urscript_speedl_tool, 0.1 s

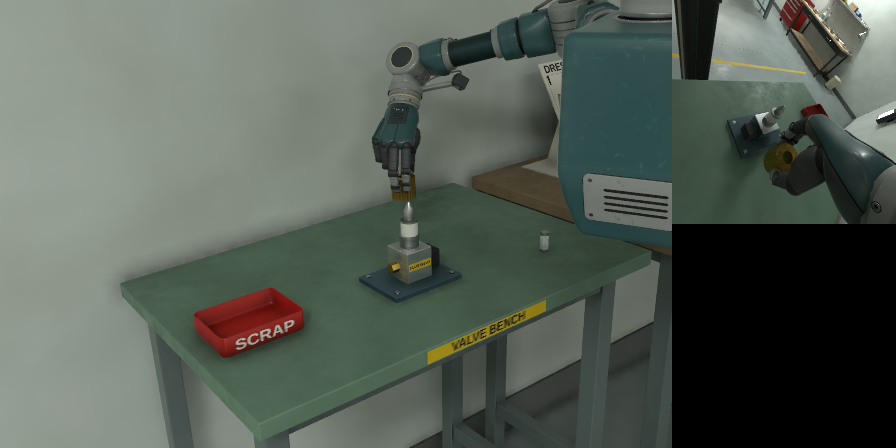R 102 453 1330, 0 100 -1, -34 -1 -94, 35, tips 15 22 124, 24 71 125, 7 74 126, -10 43 56, -22 42 51. Base. Camera 604, -2 37 93, 100 6 0

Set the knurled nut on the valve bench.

speedl(in_tool([-0.041, -0.073, 0.136, -0.02, -0.01, 1.38]), a=5)
rq_move(202)
set_thumb([0.000, 0.000, 0.000])
set_index([0.000, 0.000, 0.000])
set_middle([0.000, 0.000, 0.000])
set_ring([0.000, 0.000, 0.000])
set_little([0.000, 0.000, 0.000])
set_base([0.000, 0.000, 0.00])
